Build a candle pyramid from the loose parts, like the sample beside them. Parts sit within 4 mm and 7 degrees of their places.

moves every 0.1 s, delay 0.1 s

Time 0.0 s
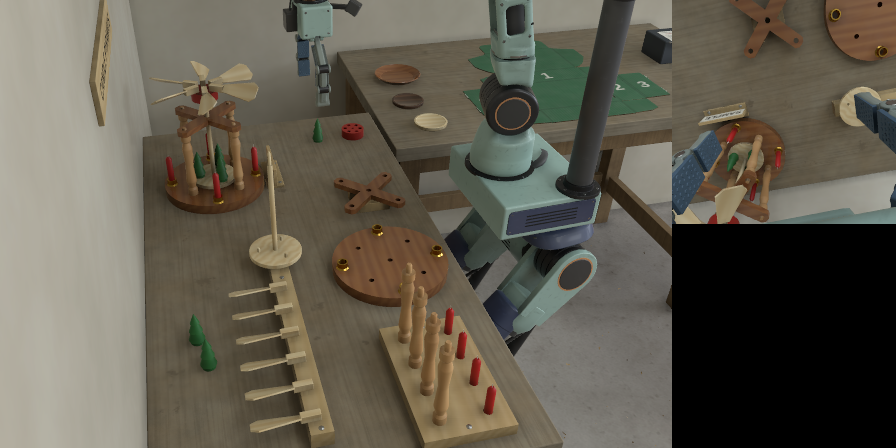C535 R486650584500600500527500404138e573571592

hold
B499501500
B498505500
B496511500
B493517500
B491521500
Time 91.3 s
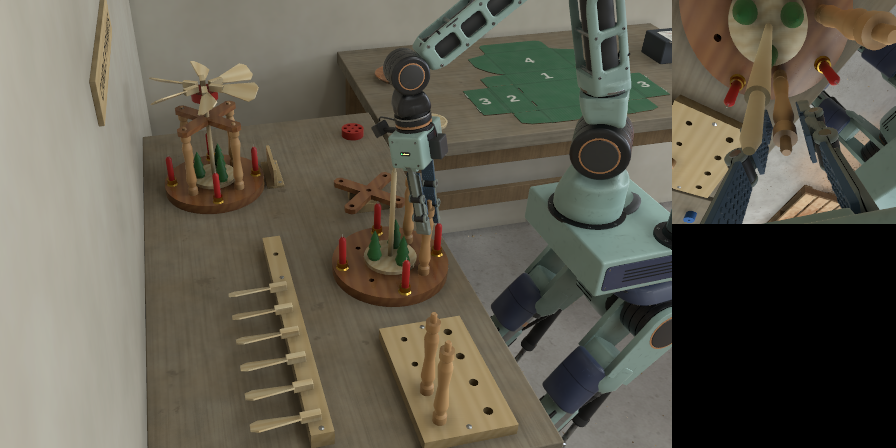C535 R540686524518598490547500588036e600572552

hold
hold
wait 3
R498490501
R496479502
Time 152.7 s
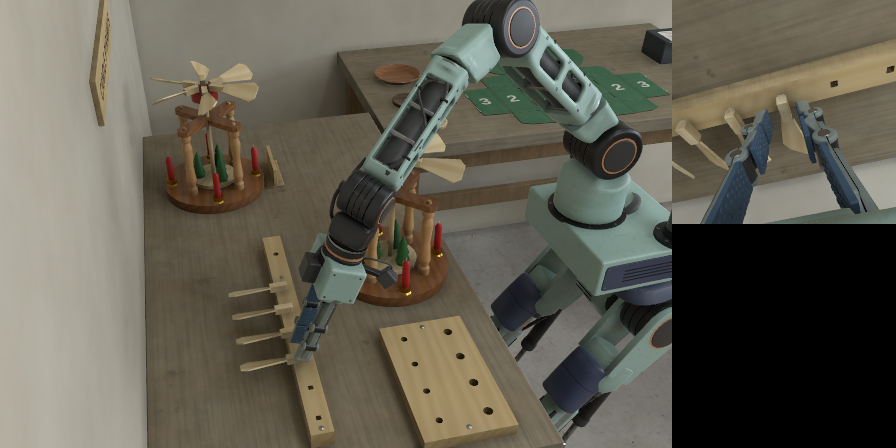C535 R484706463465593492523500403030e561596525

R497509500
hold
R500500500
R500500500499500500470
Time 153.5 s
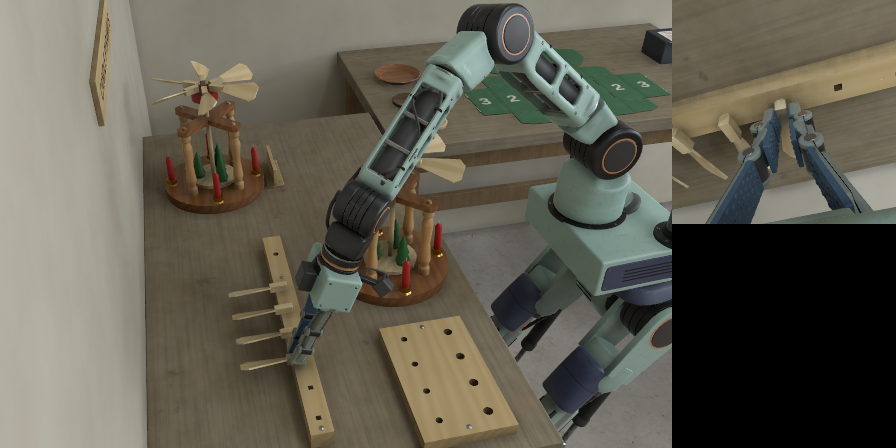C535 R483709463465593491523499403012e559599524

hold
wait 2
R500489500
R500477501500501500500
R501463502500505500500e510488508
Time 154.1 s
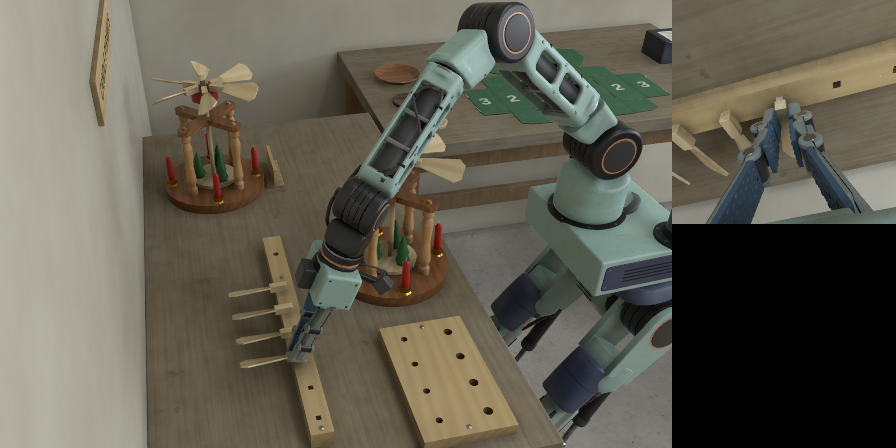C535 R483706463465593491522499403011e560598525

R503456505500511500500
R508449514500517500500
R514447524500522500500
R519452535500525500500
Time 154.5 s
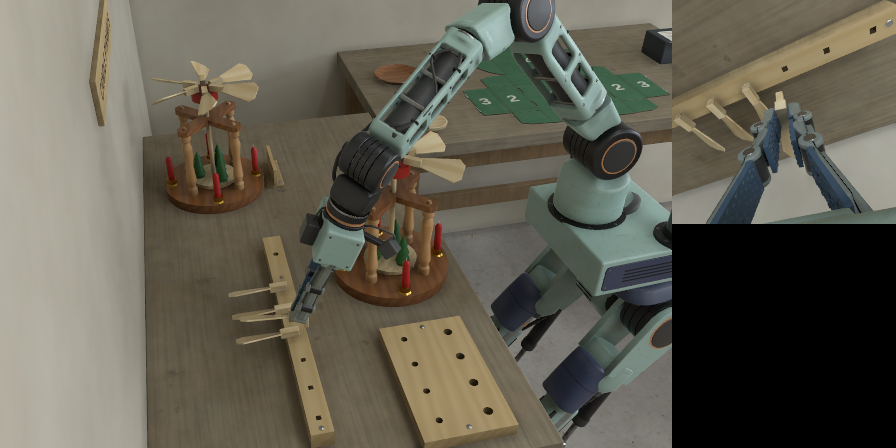C535 R485686468463593498503499400011e567591527

R523460544501528500500
R526466550501530500500
R527471552501531500500
R528474554501532500500
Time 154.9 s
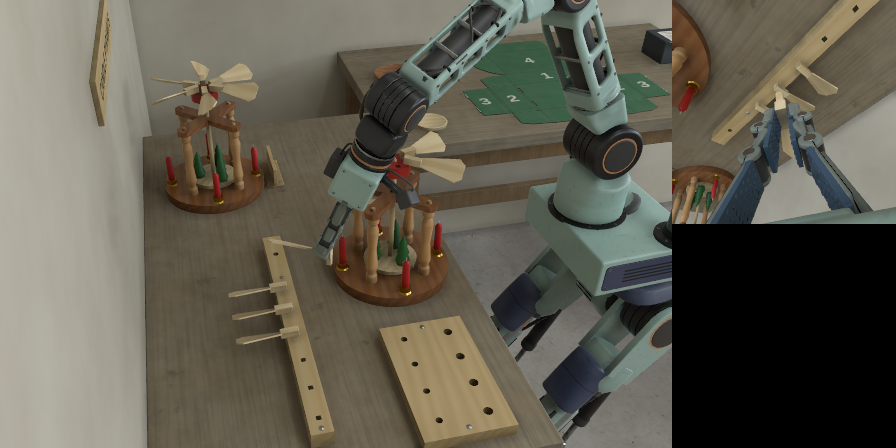C535 R497668490465593515457498410011e586578533

R529474554501532499500
R529473554501532499500
R528474554502531499500
R528474553502529499500
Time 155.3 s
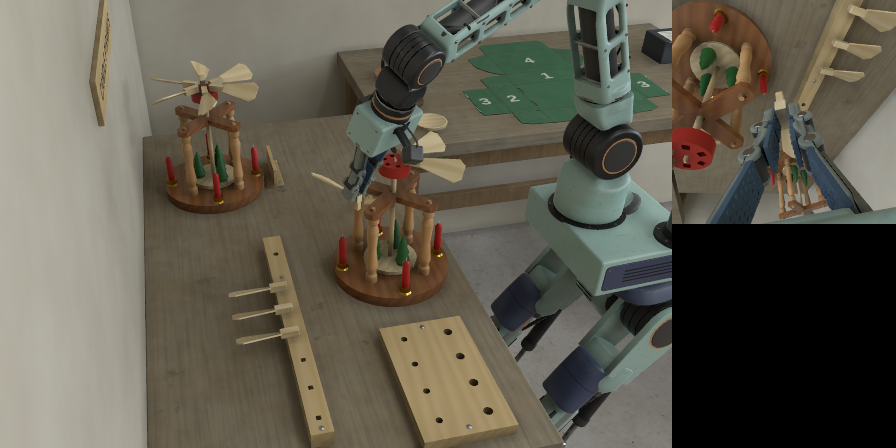C535 R508658511474593528424499435011e596574538

R528475552501527499500
R527478551501524499500
R524484546501519500500
R516499532501513500500
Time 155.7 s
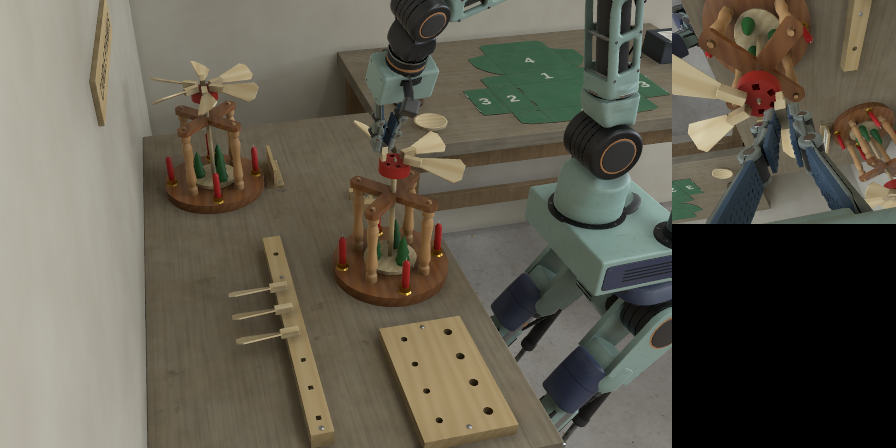C535 R520647535488592536405499470011e609571544

R509510518501508499500
R503510507
hold
hold
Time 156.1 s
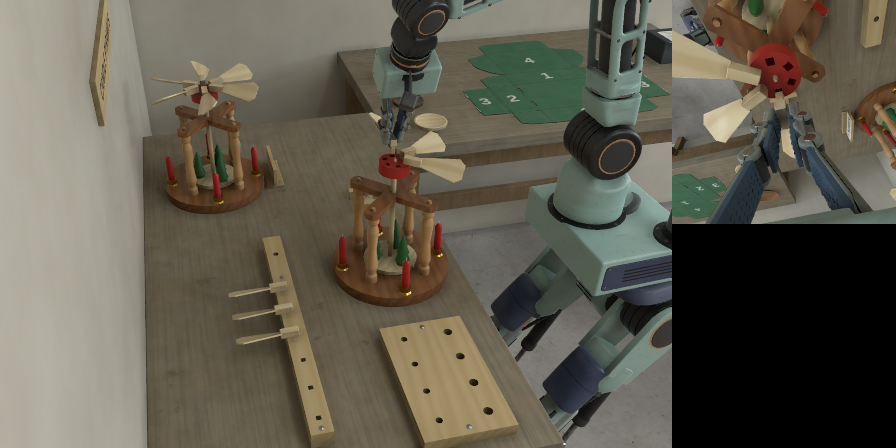C535 R523650539491592538403500477011e610570545

hold
R500501500500501500500
R500502500500503500500
R500503500500504500500
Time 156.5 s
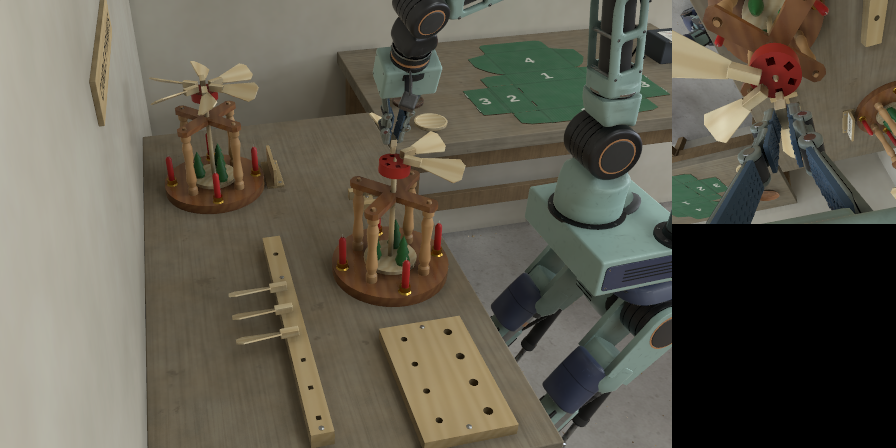C535 R523650540491592538403500478011e610570545

R500504500
R500505500500501500500
R500506500
R499506500500499500500
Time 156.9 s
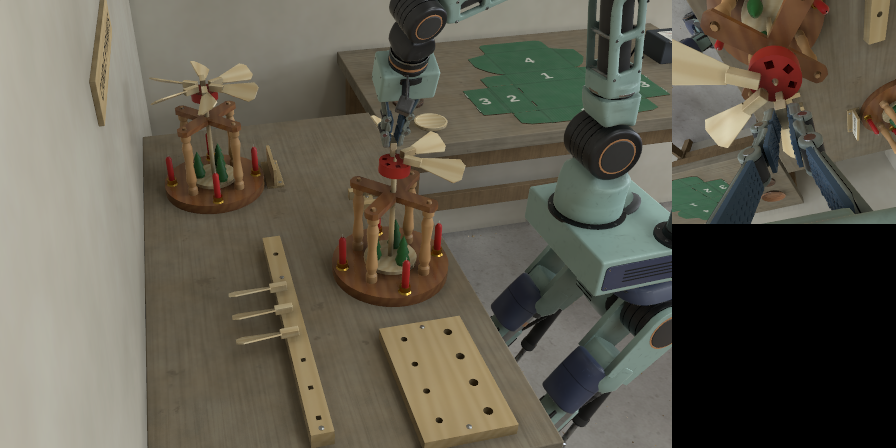C535 R523652540493592538402500481011e609571544

R499506500
R500506500500498500500
R500506500500498500500
R500504500500498500510
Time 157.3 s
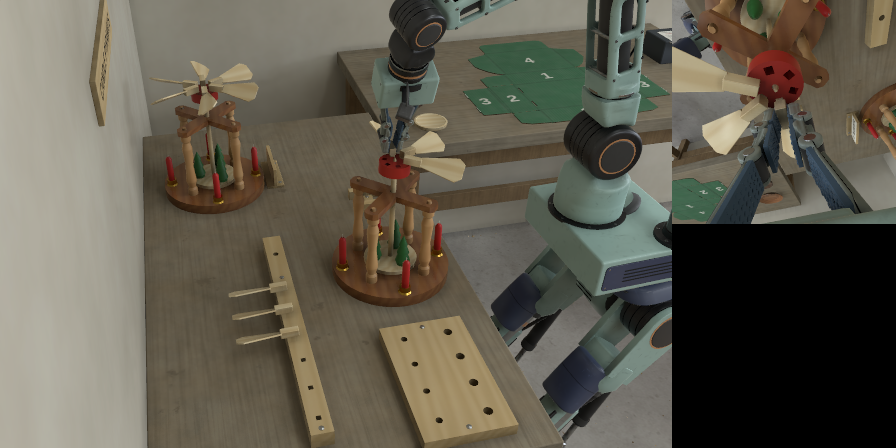C535 R523654540492592538402500479011e608571544

R500502500500499500509
hold
hold
hold
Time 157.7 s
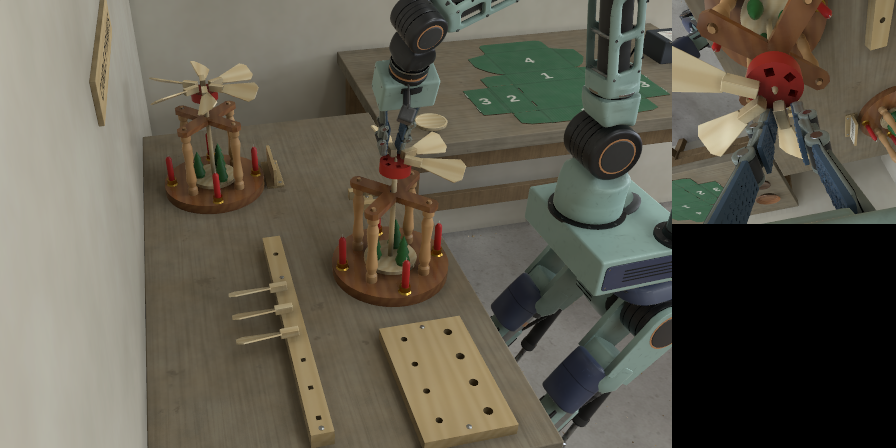C535 R523655540491592538403500478020e608571544

hold
R501490495500499500500
R500481489500497500500
R492484477499492500500
R481494467499486499510
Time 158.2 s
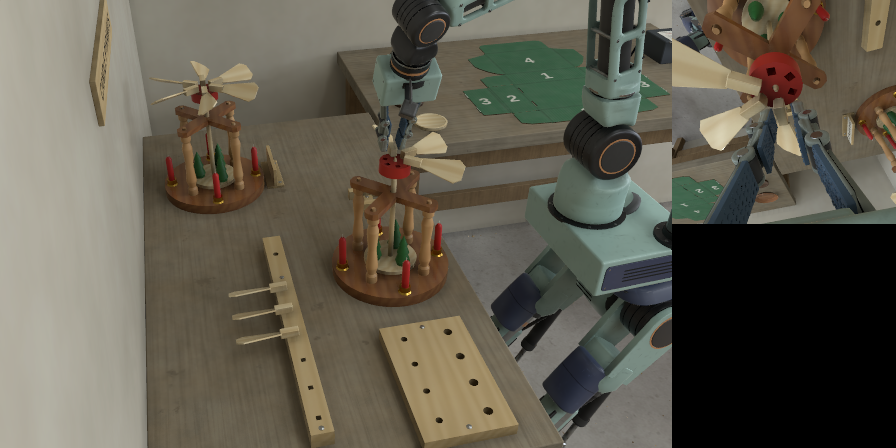C535 R522650536490592537403500474020e608571544

R470507458499478499500
R464517452498471499500
R462521450497467499500
R461522450497465498500
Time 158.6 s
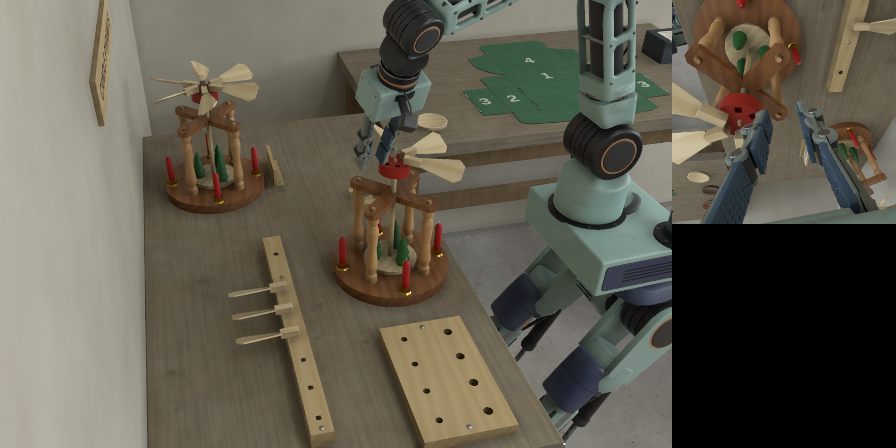C535 R512653520482593531415501447030e600573540

R462521451497463498500e467512494
R462522451497462498500
R463526453497463498500
R465533454498463497500
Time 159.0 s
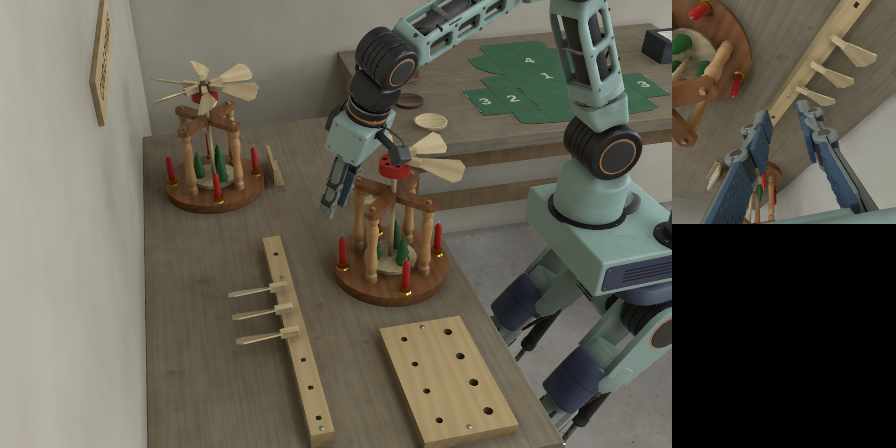C535 R493663496473595513461501408030e581580535

R470543462499466497500
R476552470499468498500
R485558482499474499500
R493558492499480499500
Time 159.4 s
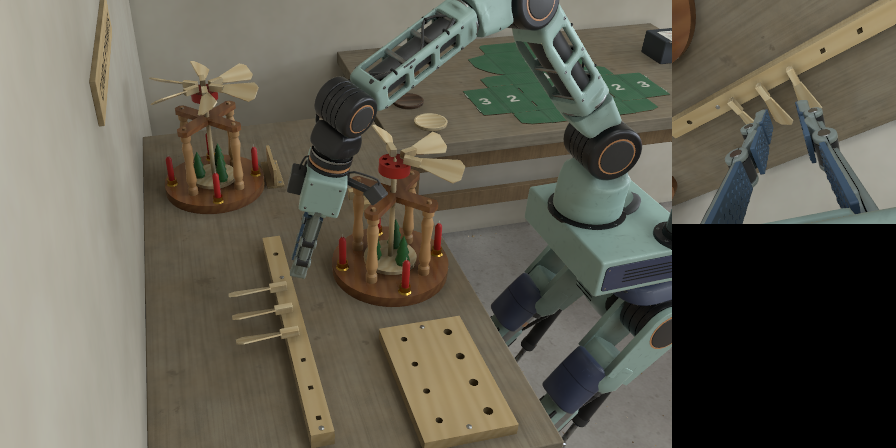C535 R483680481475597500504501400030e568589533

R498548497499489500500
R499534500
R500517501
R500505501500500500500
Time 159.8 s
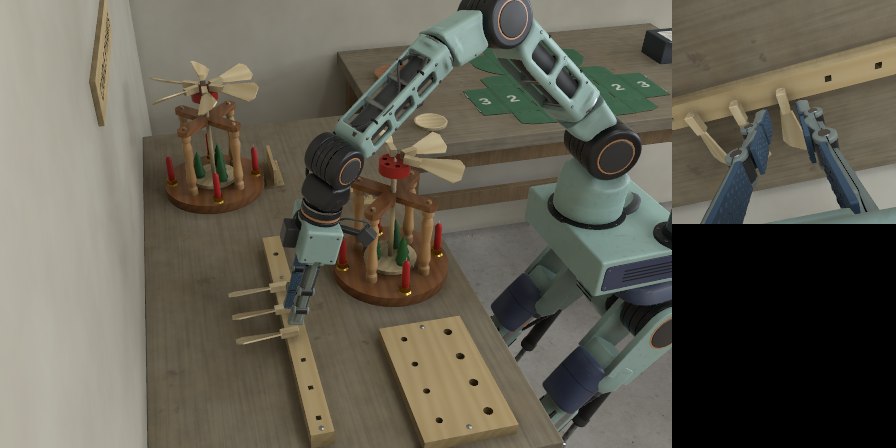C535 R481700479476597495523500403030e560596532

hold
hold
R498508499
R496516499
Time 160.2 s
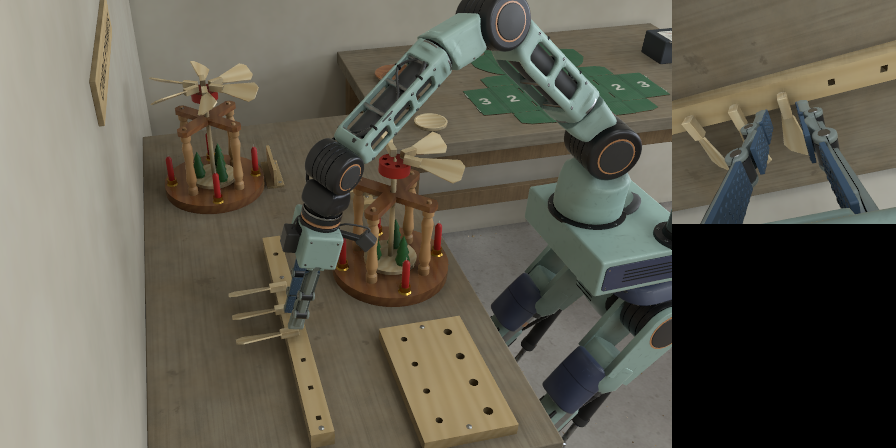C535 R481702479476597495523500403030e559596532

R496519499
R497515499e491509501
R498509499e494506502
Re498502500
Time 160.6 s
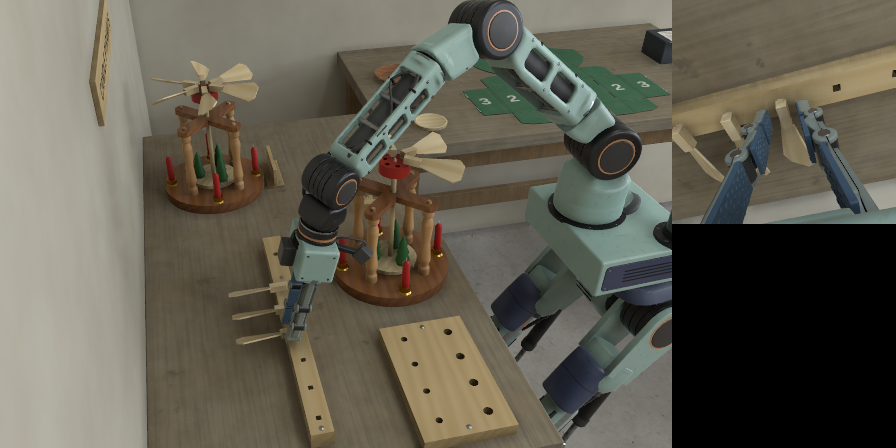C535 R479709478476597495523500403030e556600532

hold
hold
R500500501500500500470
hold
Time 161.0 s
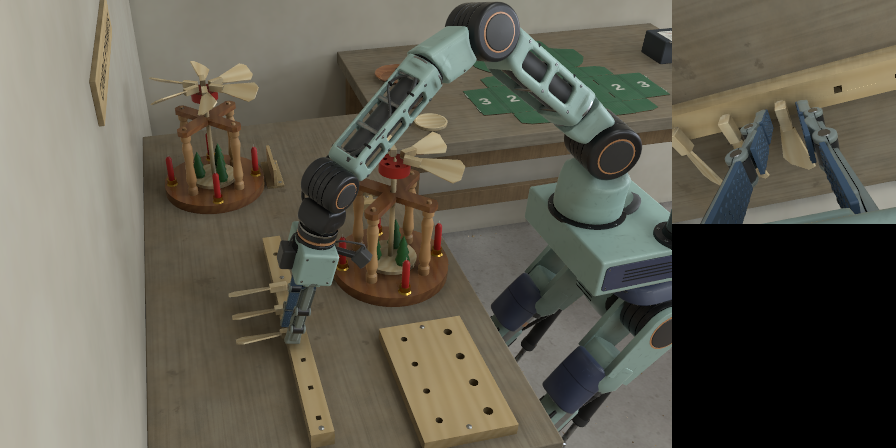C535 R479709478476597495523500403030e556600531

R500500500
hold
hold
hold
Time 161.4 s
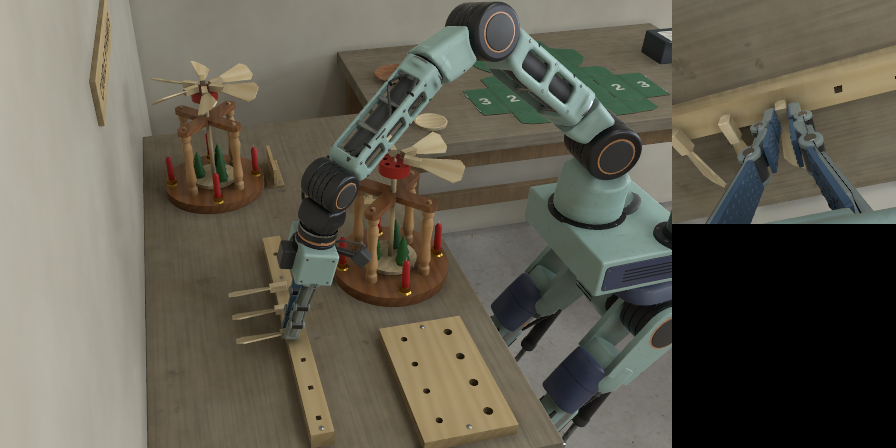C535 R479709478476597495523500403011e556600531

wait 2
R500490500
R501478501500499500500
R505467505500494500500
R511463512500488500500
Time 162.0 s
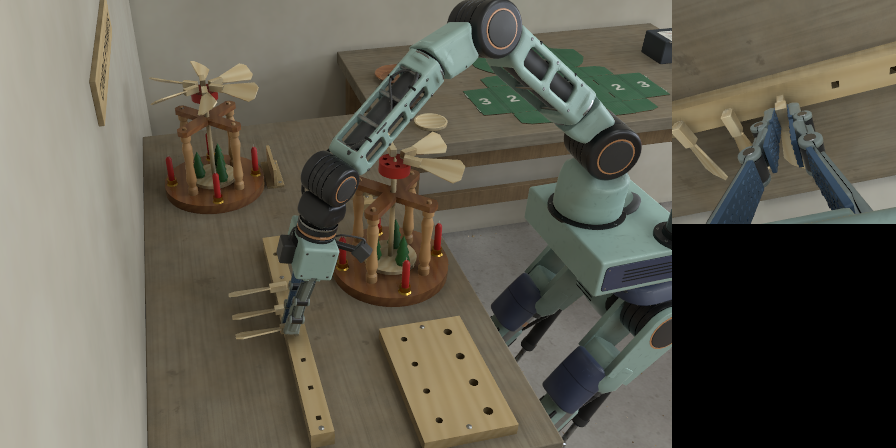C535 R479705478476597495523500403011e557598532

R521460521500480500500
R530459530500473499500
R533459534500469499500
R534460535499466499500
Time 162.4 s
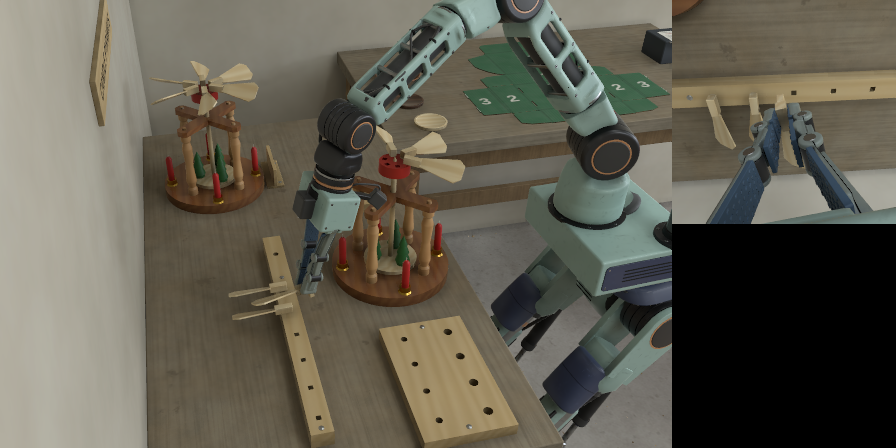C535 R488688487477597488550501413011e568587545

R534462534499464499500
R534462535500463499500e535486529
R534461534500463499500e534489522
R534461534500463499500e533490515
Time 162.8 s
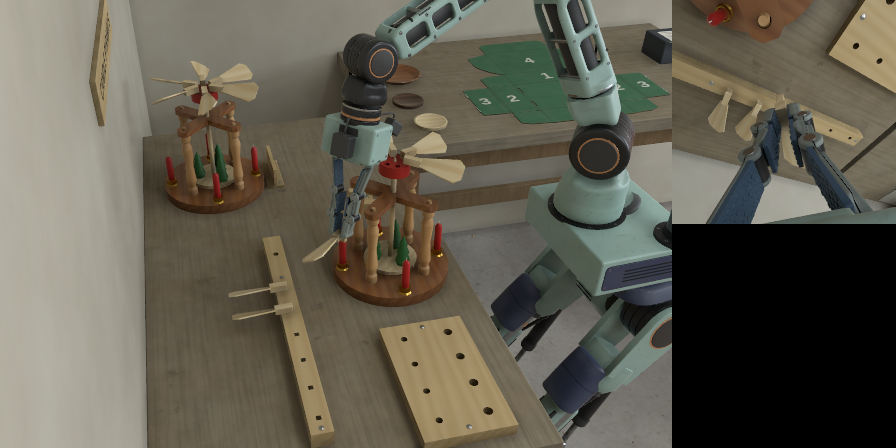C535 R502671502486596478586501450011e586578559

R535460535499465499500
R535461535499468499500
R532466532500473499500
R528475528500479499500
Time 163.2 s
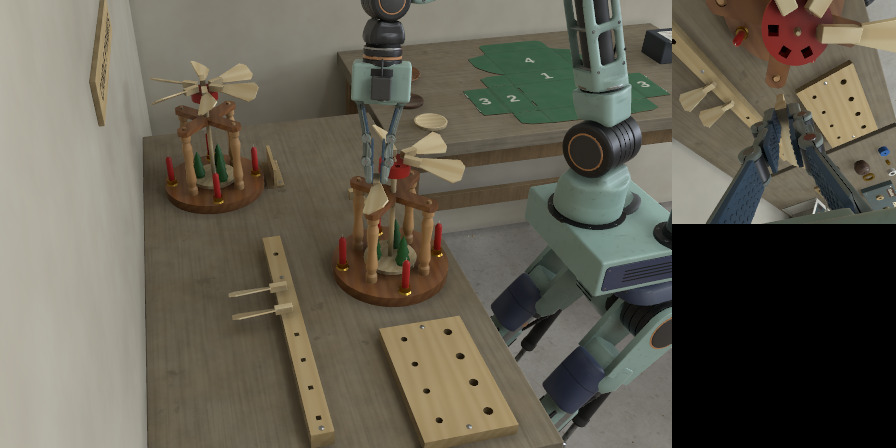C535 R519652519499596473600502504011e605572559

R520491520500485498500
R511505511500491498500
R504508505500496499500
R501503502
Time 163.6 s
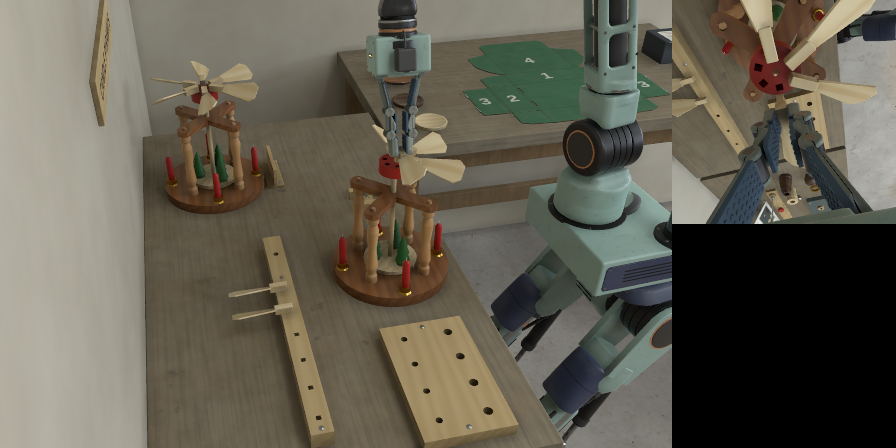C535 R526649527506596474597500523011e608571557

hold
hold
R500500501500501500500
R499501501500504500500
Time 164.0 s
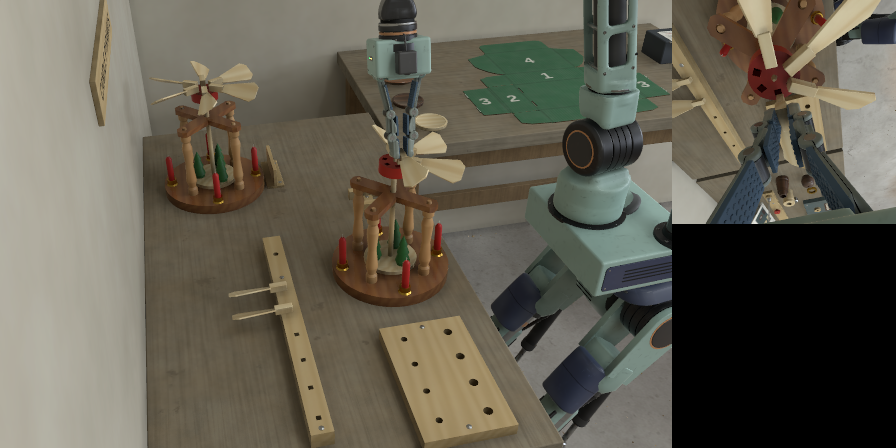C535 R526650527506596474597500523011e608571557

R498503501500507500500
R498504501500505500500
R499505500
R500506500
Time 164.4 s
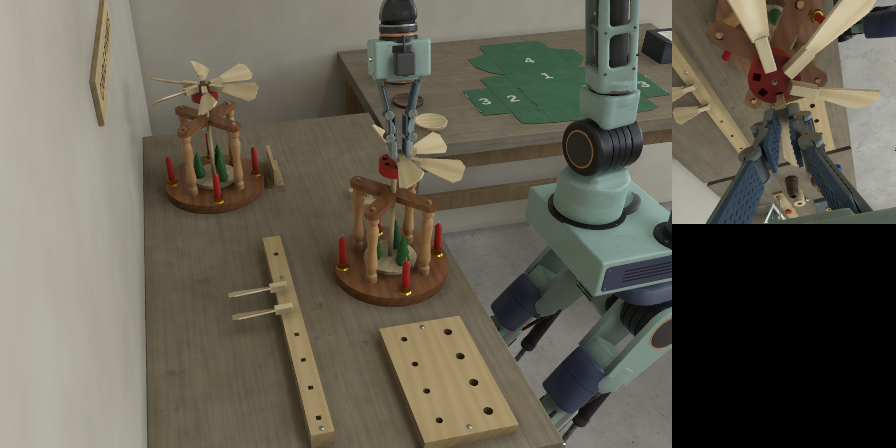C535 R525651527504596473599500516011e609571555

R500506500500499500500
R501505500500497500500
R501506500500496500500
R501506500500497500500
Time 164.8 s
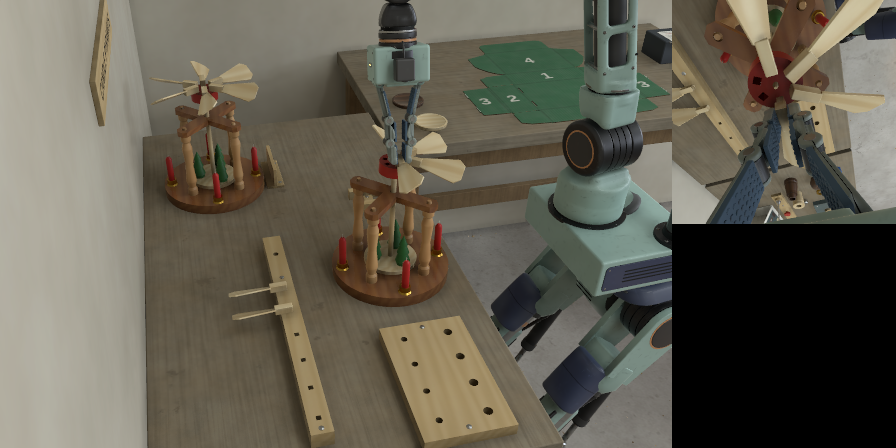C535 R525653527505596473598500518011e608571557

R500505501500497500510
R500502500500498500509
R500501500
hold
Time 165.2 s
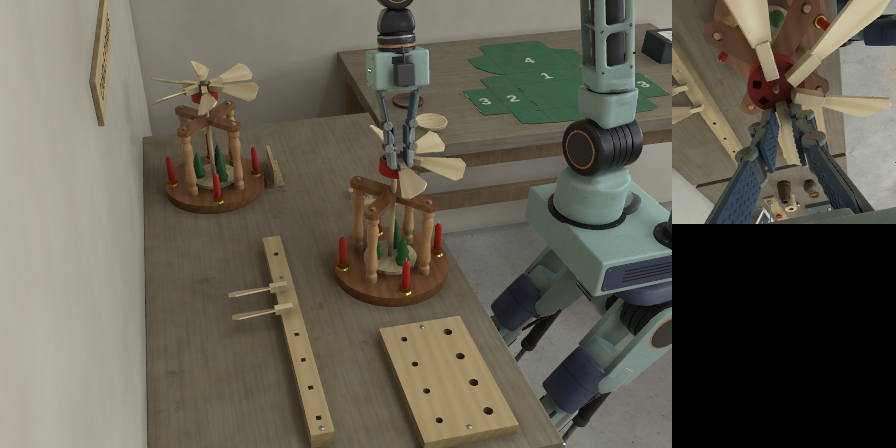C535 R526655527506596474597500522020e607571559

hold
hold
R499489503500501500500
R497480504501502500500
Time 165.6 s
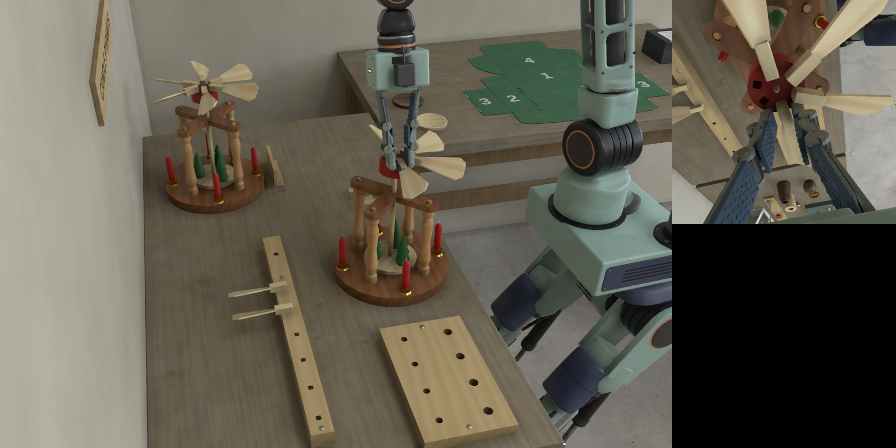C535 R526655527506596474597500522020e607571559

R487484497501507500500
R475495488502513500510
R463508479504521500500
R456518470506528500500
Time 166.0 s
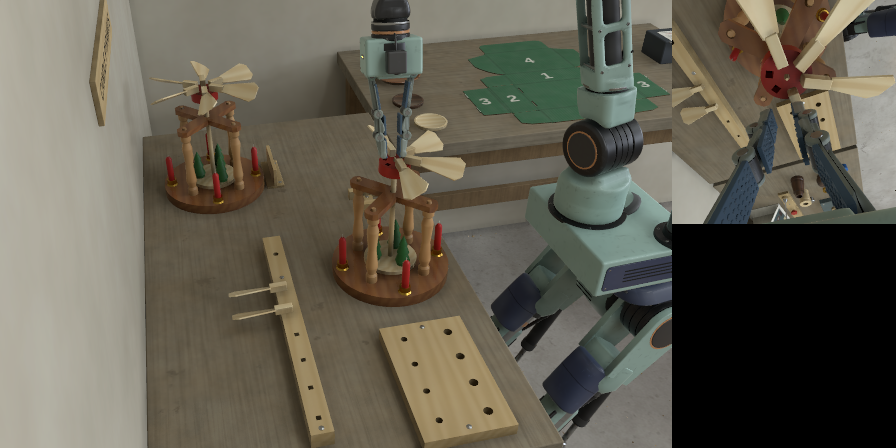C535 R520649526503597475599500512023e604572561

R453523465507533499500
R453524466507535499500
R454523467507536499500
R456523468506537498500
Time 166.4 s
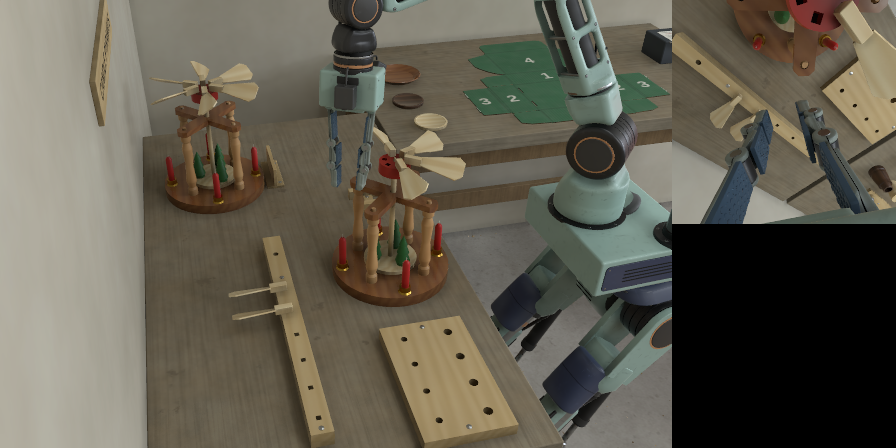C535 R498659511495599487591499460030e576583559

R458527470506537497500
R460534472505537496500
R466545475504535496500
R474553481504533496500
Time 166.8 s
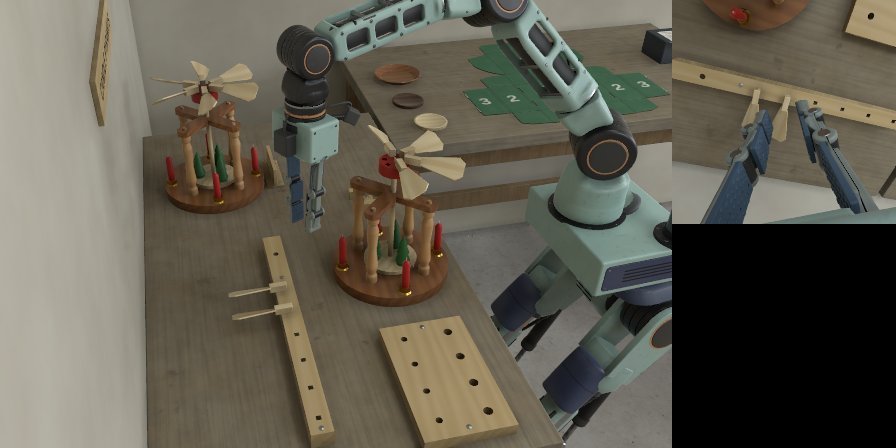C535 R482670499497600497562499422030e559594547

R483557488503528497500e473536482
R491556495501520498500
R497546500500511499500
R500533500
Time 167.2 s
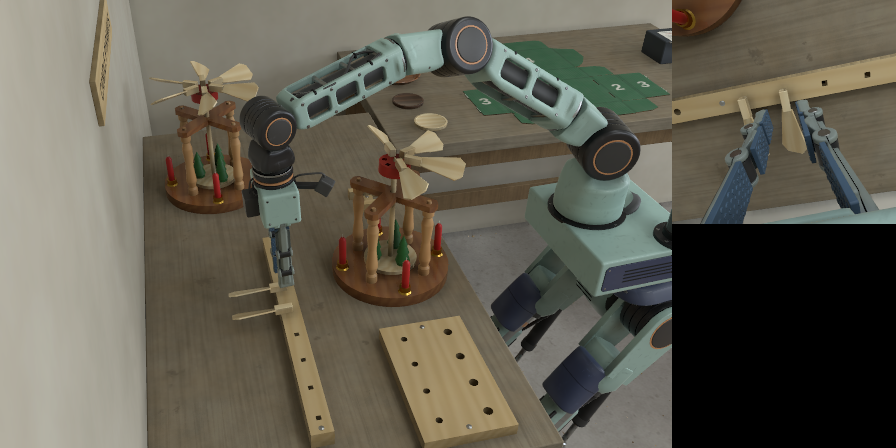C535 R474694493503600501526500403030e547610537

R500515500
R500504501
hold
hold
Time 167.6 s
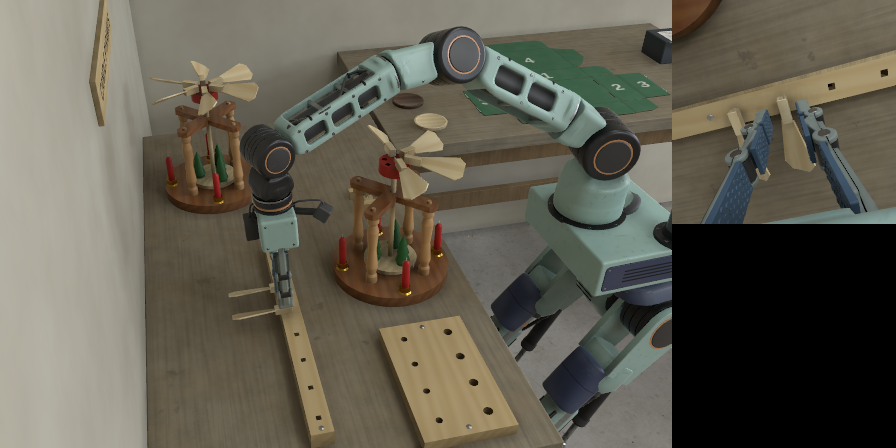C535 R474703493504600501523501403030e545613537

R499508499
R498516499499501500500
R499519500
R500515501
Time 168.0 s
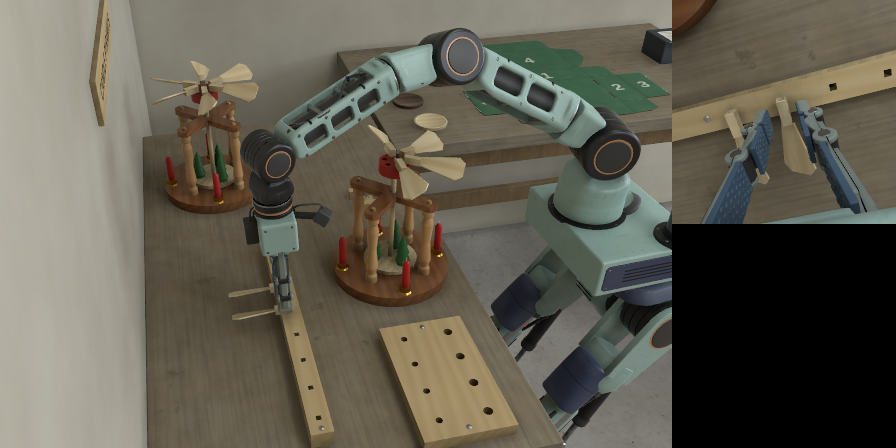C535 R474706493503600501522500403030e544614537

R501509500
hold
hold
R499500500500500501470
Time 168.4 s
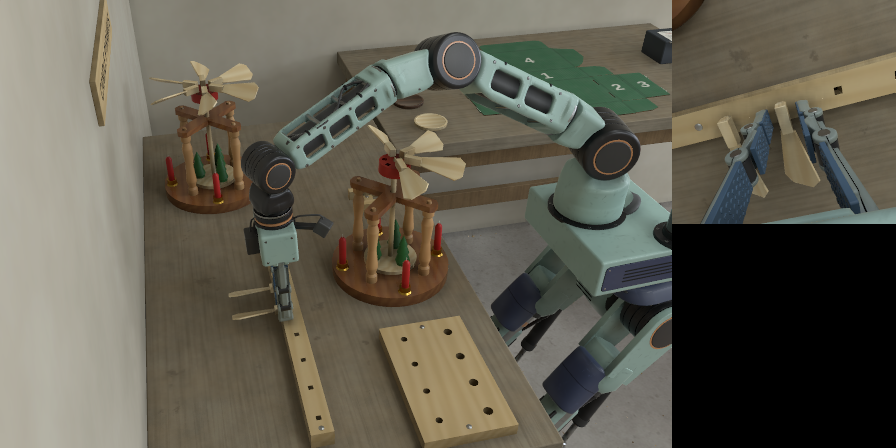C535 R474710493504600500522500402030e543615537

hold
hold
hold
hold
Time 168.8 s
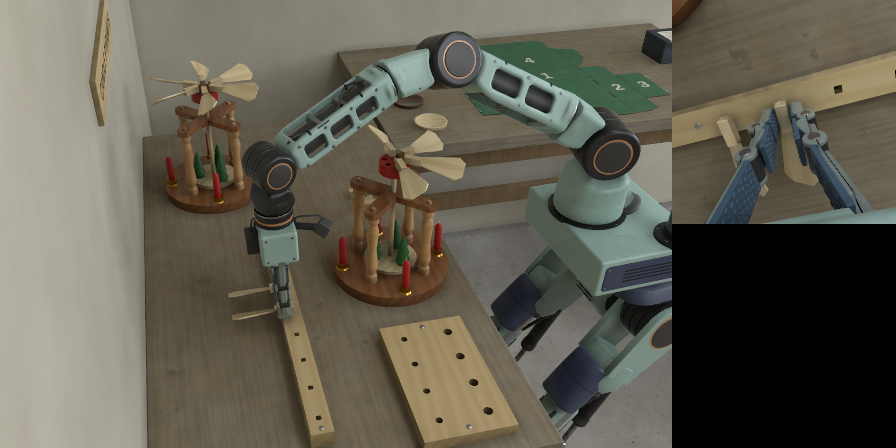C535 R474710493503600500522500402012e544615537

hold
hold
hold
R500490500
R501480501
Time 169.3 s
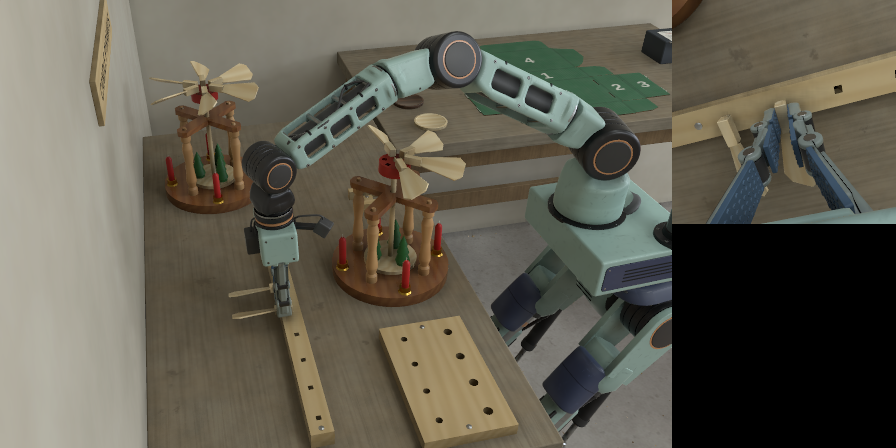C535 R474709493503600500522500402011e544615538

R504470503500498500500
R509465506500496500500
R518460514500494500500
R527458522500491500500
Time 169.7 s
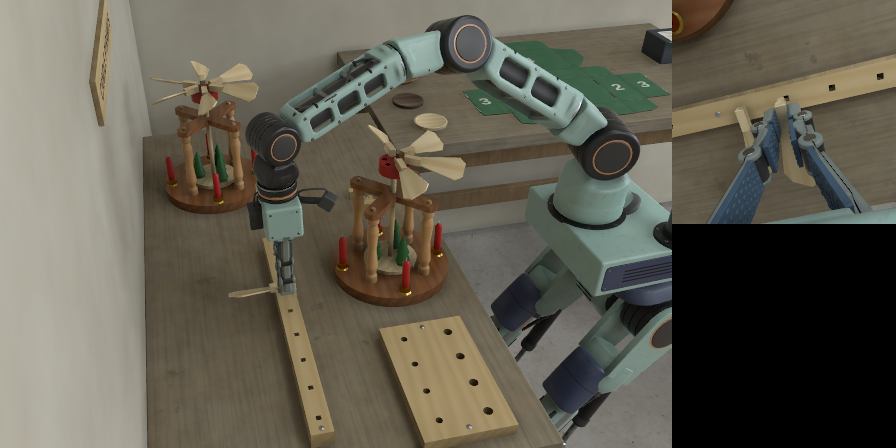C535 R478694496502600500527500404011e550605541

R532458525500489500500
R534458526500488499500e535465525
R534458526500488499500
R533459527500487499500
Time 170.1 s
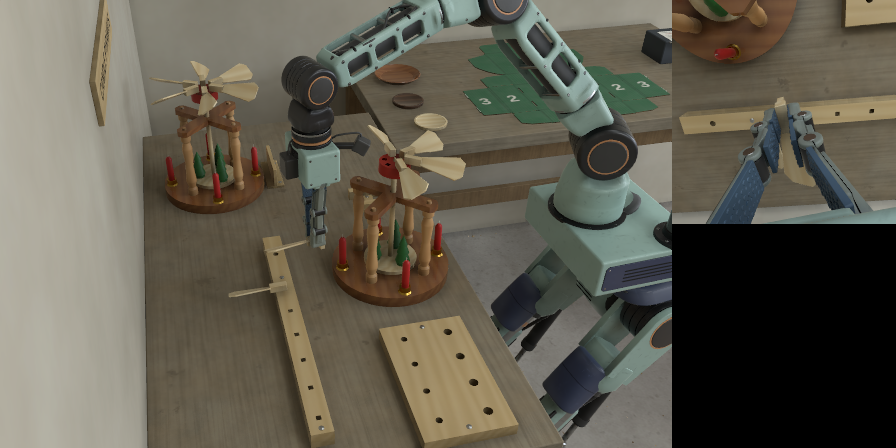C535 R490678506501600500542500409011e562592549

R534459526500487499500
R534459526500487499500
R534459526500488499500
R533460525499489499500
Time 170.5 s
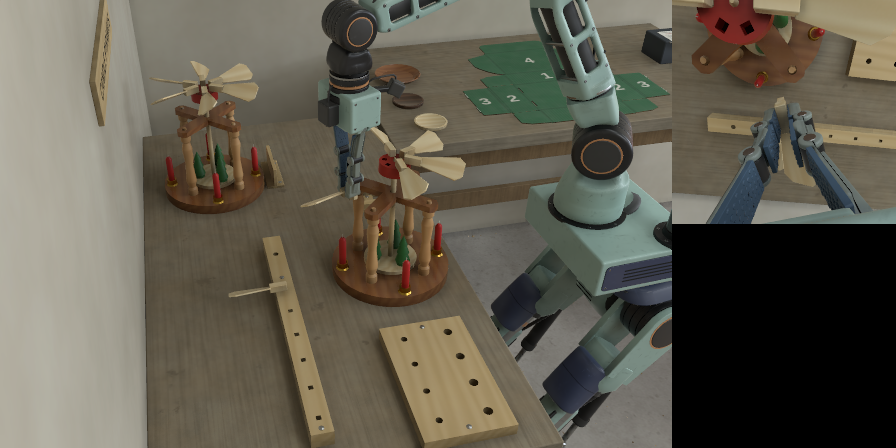C535 R505660518500600500558500419011e581579555

R530467523499491499500
R525477519500494499500
R516493513501496499500
R509505508500497499500
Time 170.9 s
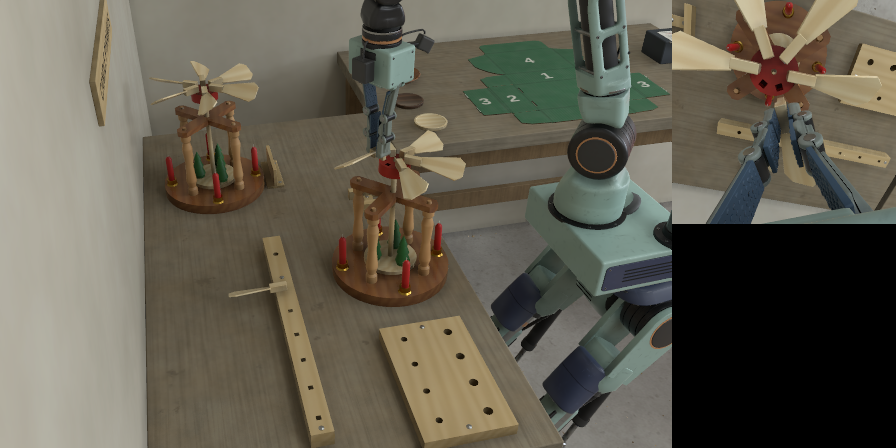C535 R517648527500600500567500426011e600572553

R503507504
R501503501500500500500
hold
hold
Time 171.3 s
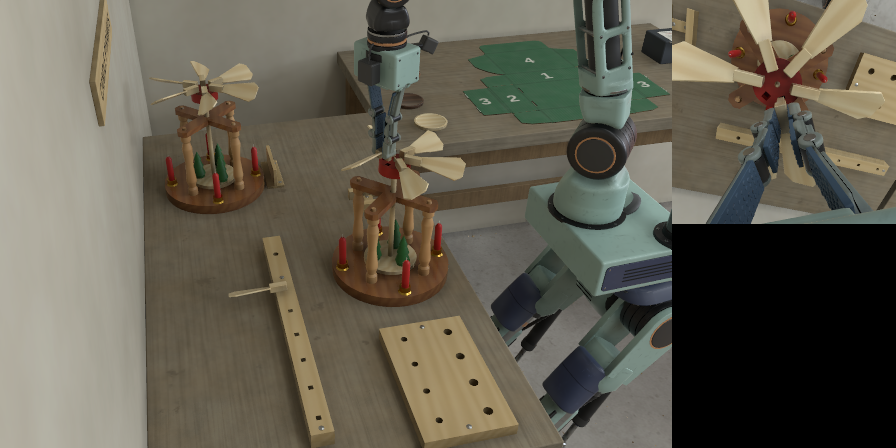C535 R519650528501600500568499427011e602572552

R500501499500499500500
R500503499500498500500
R499504499
R499505499
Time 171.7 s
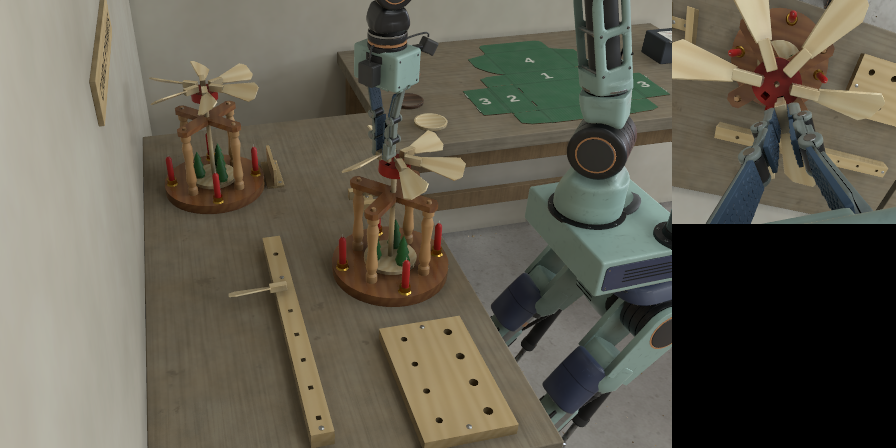C535 R518651528501600500570500428011e602572552

R500506500
R501506500
R500506500
R499505500500501500500
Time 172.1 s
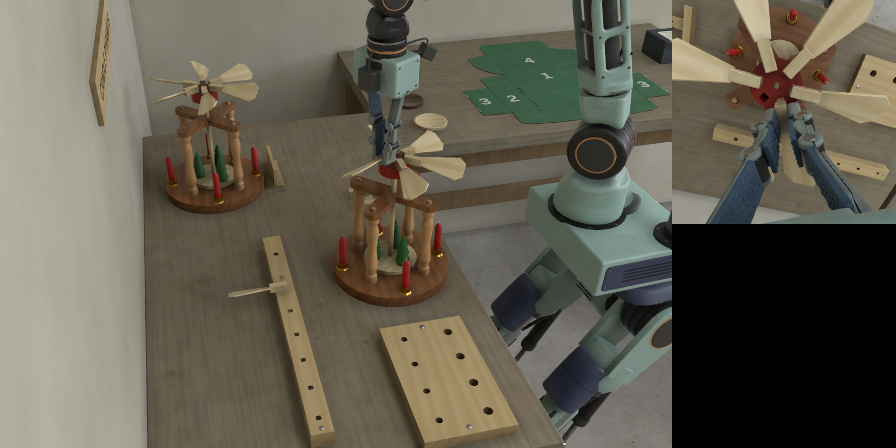C535 R519653528501600500570500428011e602572552

R500506501
R500506501500501500510
R500504500500501500509
hold
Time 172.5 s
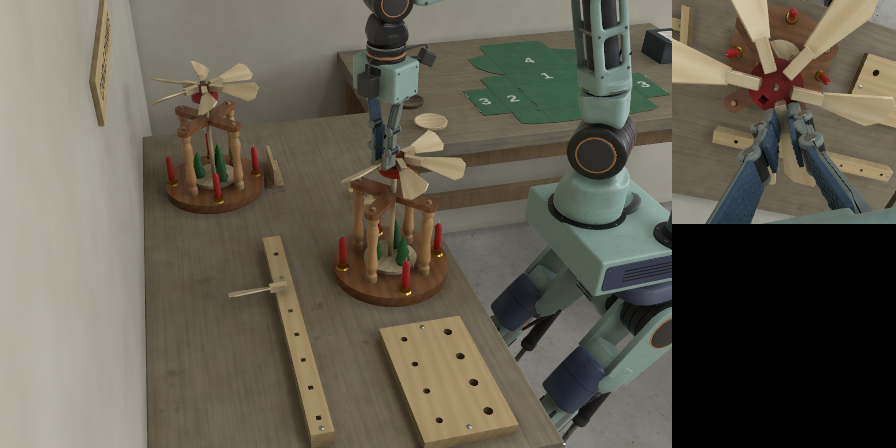C535 R518656528501600500569499427020e601572553

hold
hold
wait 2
R500489500
R499479500500501500500
